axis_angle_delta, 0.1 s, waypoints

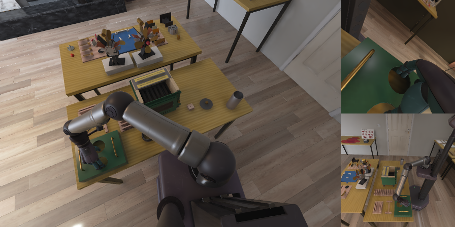R 214 513 52, 0 0 -100, -96 -26 0, 84, tips 15 -3 124, 24 97 125, 7 96 125, -10 40 66, -21 39 60. Base. Camera 6 148 881, 46 -7 -88, -14 -99 0

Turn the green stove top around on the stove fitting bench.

position: -3.4 -1.0 -0.3; rotation: 0.47 -0.88 0.03 0.1; gripper: 8.5; thumb: 0.0 0.0 0.0; index: 0.0 0.0 0.0; middle: 0.0 0.3 0.0; ring: 0.0 0.0 0.0; little: 0.0 0.0 -0.1
base: 0.1 0.0 0.0
